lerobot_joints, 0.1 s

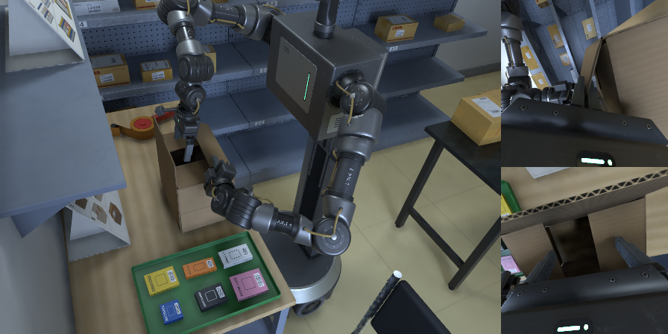R joints 111 4 -115 104 -65 4 13, 507 -47 247, 17 -1 -98, -6 -100 0, 110. L joints 39 38 -45 102 -54 34 101, 441 67 257, -21 -97 -9, 51 -3 -86, 3. Torso joints 818. Base. Camera 807 938 1123, -36 -63 -68, -89 45 6
{"right_j1.pos": 110.6, "right_j2.pos": 3.7, "right_j3.pos": -115.1, "right_j4.pos": 104.4, "right_j5.pos": -64.6, "right_j6.pos": 4.5, "right_j7.pos": 12.9, "right_grip.pos": 100, "left_j1.pos": 39.5, "left_j2.pos": 38.1, "left_j3.pos": -45.1, "left_j4.pos": 102.0, "left_j5.pos": -53.6, "left_j6.pos": 34.0, "left_j7.pos": 100.6, "left_grip.pos": 3, "t1.pos": 818.2, "forward.pos": 0.0, "left.pos": 0.0, "turn_left.pos": 0.0}

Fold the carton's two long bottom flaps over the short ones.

{"right_j1.pos": 115.0, "right_j2.pos": 4.0, "right_j3.pos": -112.4, "right_j4.pos": 102.5, "right_j5.pos": -66.6, "right_j6.pos": 10.2, "right_j7.pos": 11.0, "right_grip.pos": 100, "left_j1.pos": 39.1, "left_j2.pos": 36.2, "left_j3.pos": -45.4, "left_j4.pos": 97.3, "left_j5.pos": -55.7, "left_j6.pos": 36.6, "left_j7.pos": 107.3, "left_grip.pos": 0, "t1.pos": 818.4, "forward.pos": 0.0, "left.pos": 0.0, "turn_left.pos": 0.0}
